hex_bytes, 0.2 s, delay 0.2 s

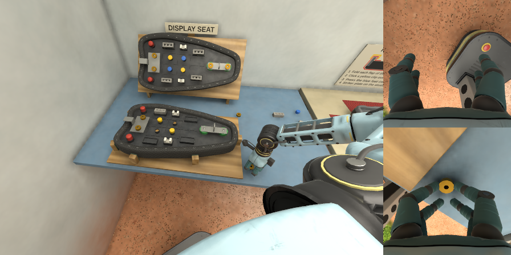R 283 654 307, 5 100 -7, 77 0 64, 22, tips 18 -20 129, 19 18 129, -19 14 128, -19 -14 128. L -286 968 -219, 0 100 0, 54 0 84, 112, tips 19 66 131, 19 -66 131, -19 -66 131, -19 66 131. Base. Head -29 50. Camera 1453, 0 77 64, 100 0 0

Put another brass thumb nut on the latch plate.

800800800800800800F5380095A74380062B6A48006446AC8009BC6B8800800800800800800000800800800800800800800800800800800800800800800800800
